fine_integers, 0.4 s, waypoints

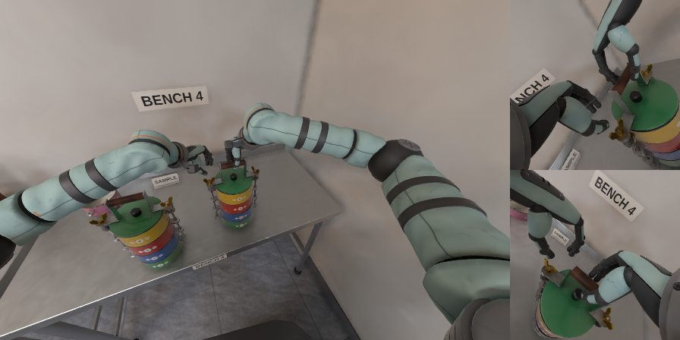R 548 -41 292, -3 20 -98, 97 24 2, 27, tips 12 20 104, 17 59 106, 4 59 106. L 551 40 284, 16 -25 -96, -89 39 -25, 24, tips 13 -20 104, 18 -57 105, 3 -58 105. Base. Camera 112 -18 629, 74 -17 -65, -21 -98 1
54756,-4143,29163,-18367,-23493,-2143,2663,1235,1981,10433,1746,5864,10571,352,5945,10553,55106,3974,28406,16733,-26162,4650,2445,1262,-2037,10409,1770,-5716,10498,343,-5769,10525,0,0,0

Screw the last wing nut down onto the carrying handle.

54796,-4178,29175,-18366,-23492,-2137,1191,1243,2584,10438,1747,4789,10534,353,4996,10508,55105,3977,28454,16734,-26162,4647,2470,1247,-2051,10408,1771,-5772,10500,324,-5787,10485,-5,33,-13
